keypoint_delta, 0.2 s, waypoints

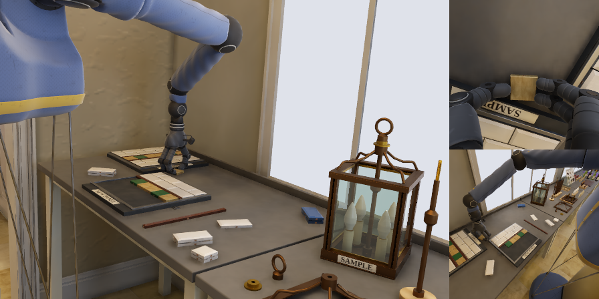R -172 545 1941, 1 100 0, -54 0 -84, 42, tips 0 -35 158, 15 30 160, -15 30 160. Base. Camera 553, 1 22 98, 100 -6 0

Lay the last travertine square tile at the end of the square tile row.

R500496500493501488508501512t500505498i500497499m500497499 B500500500
